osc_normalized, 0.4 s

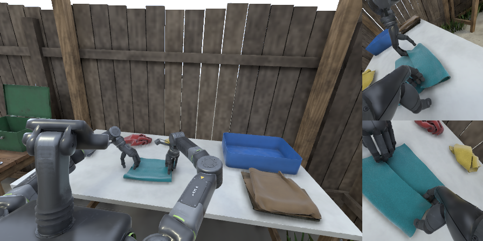R 644 -132 27, -40 0 -91, 87 31 -38, 45, tips 15 15 124, 21 76 125, 5 75 124, -12 75 121, -28 78 109. L 642 104 24, -14 0 -99, -2 100 0, 48, tips 15 -16 124, 21 -79 125, 4 -79 124, -13 -77 121, -28 -79 110. Base. Camera -146 -290 641, 93 11 -35, 13 -99 4

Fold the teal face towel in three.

[0.033, 0.006, 0.004, 0.000, 0.000, 0.000, -0.08, 0.001, 0.007, 0.002, 0.001, 0.008, -0.007, 0.002, 0.016, 0.005, -0.004, 0.012, 0.006, 0.000, 0.000, 0.000, 0.015, 0.036, 0.012, 0.000, 0.002, 0.014, 0.02, 0.000, 0.000, 0.000, 0.003, 0.010, 0.002, 0.000, 0.032, 0.006, 0.000, 0.000, 0.000, 0.000, 0.000, 0.000, 0.000, 0.000, 0.000]
